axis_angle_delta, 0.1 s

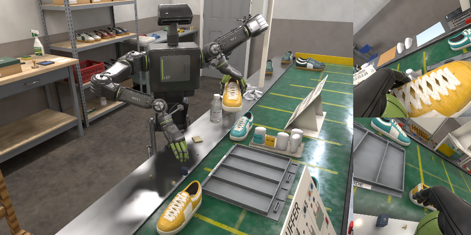R 522 -51 138, 0 2 -100, 88 47 1, 96, tips 16 -13 123, 21 106 124, 4 106 125, -12 107 122, -28 104 102. L 396 228 358, -2 2 -100, -31 -95 -1, 74, tips 15 0 124, 21 -89 125, 4 -88 126, -12 -89 122, -27 -89 109. Base. Camera 1613 -209 837, -89 13 -43, 15 99 -1

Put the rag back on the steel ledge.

right position: 0.0 0.0 0.1; thumb: 0.0 0.0 0.0; index: 0.0 0.0 0.0; middle: 0.0 0.0 0.0; ring: 0.0 0.0 0.0; little: 0.0 0.0 0.0
left position: 3.1 1.9 -4.0; rotation: 0.00 0.01 1.00 8.5; gripper: 5.9; thumb: 0.1 -4.7 -0.7; index: 0.0 2.5 -0.2; middle: 0.1 1.2 -0.2; ring: 0.0 0.6 0.0; little: 0.0 0.1 0.1
base: 0.0 0.0 0.0
